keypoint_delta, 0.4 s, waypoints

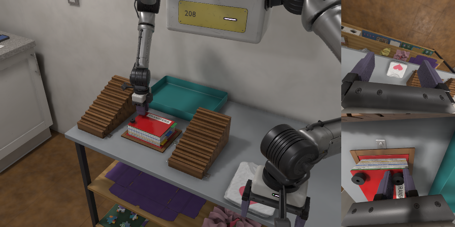R -128 858 1255, 0 100 0, 38 0 93, 24. L 206 556 434, 0 100 0, -92 0 40, 94. Base. Camera 943, 0 57 82, 100 0 0

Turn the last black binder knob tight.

R500500499479500530521500470 L500500500 B500500500
